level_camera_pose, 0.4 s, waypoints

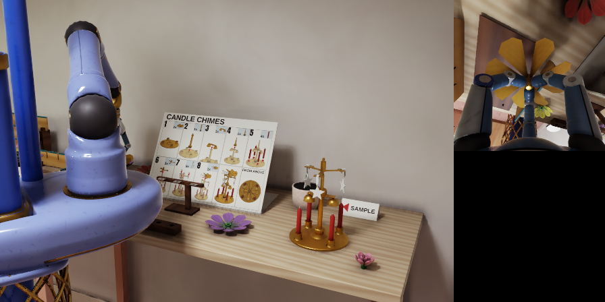R -398 491 1669, -1 100 1, 85 1 -52, 10, tips 0 -14 132, 11 6 132, -11 6 132. Base. Camera 598, 0 27 96, 100 -1 0
R401623667499600501585501448010t500500500i500500500m500500500 B500500500

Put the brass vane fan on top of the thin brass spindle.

R425613639500600500586500449000t500502499i495498497m505496497
